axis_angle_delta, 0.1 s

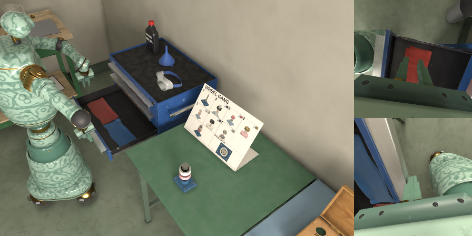R 227 -295 734, 18 0 -98, -98 0 -18, 0. L 382 97 853, 0 25 -97, 100 -2 0, 22. Base. Camera -27 -1598 2050, 42 60 -68, 82 -57 0

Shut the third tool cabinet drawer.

right position: 3.1 0.3 -0.1; rotation: -0.03 -1.00 0.00 4.3; gripper: 0.0
base: 0.0 0.0 0.0
